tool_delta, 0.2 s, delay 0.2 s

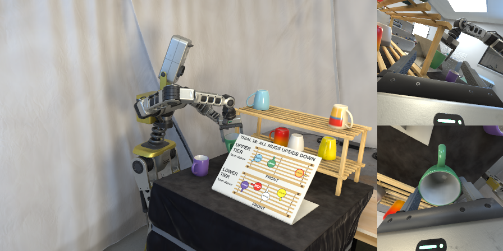R 247 610 1815, 20 97 11, -97 19 13, 85. L 261 594 2072, 8 -29 -95, -98 -19 -3, 106. Base. Camera 784, 1 29 96, 100 -3 0

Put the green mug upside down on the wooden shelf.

R499508427540472463490 L493579568479497471500 B500500500
